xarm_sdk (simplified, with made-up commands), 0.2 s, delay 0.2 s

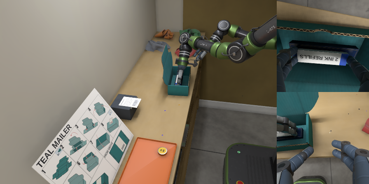R 497 -220 966, 64 0 -77, 3 -100 3, 39, tips 0 -29 145, 12 27 146, -12 28 147. L 579 -55 906, 18 1 -98, -7 100 0, 105, tips 0 61 145, 12 -61 146, -12 -61 146. Base. Camera 388 1133 1674, 30 -76 -58, -95 -30 -10
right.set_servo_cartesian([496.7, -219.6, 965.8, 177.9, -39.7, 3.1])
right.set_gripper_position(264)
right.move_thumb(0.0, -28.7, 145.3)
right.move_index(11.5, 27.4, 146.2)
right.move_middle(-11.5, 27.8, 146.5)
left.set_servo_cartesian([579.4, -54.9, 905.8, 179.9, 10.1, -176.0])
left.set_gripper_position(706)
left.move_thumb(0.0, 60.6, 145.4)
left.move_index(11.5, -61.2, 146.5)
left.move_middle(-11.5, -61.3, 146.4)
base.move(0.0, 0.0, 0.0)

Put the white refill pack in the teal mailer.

right.set_servo_cartesian([496.3, -219.7, 966.0, 177.8, -39.8, 3.2])
right.set_gripper_position(263)
right.move_thumb(0.0, -29.2, 144.7)
right.move_index(11.5, 27.5, 146.1)
right.move_middle(-11.5, 27.8, 145.8)
left.set_servo_cartesian([579.7, -54.9, 900.2, 180.1, 10.0, -176.0])
left.set_gripper_position(606)
left.move_thumb(0.0, 52.1, 147.2)
left.move_index(11.5, -52.8, 147.6)
left.move_middle(-11.5, -53.8, 147.5)
base.move(0.0, 0.1, 0.0)
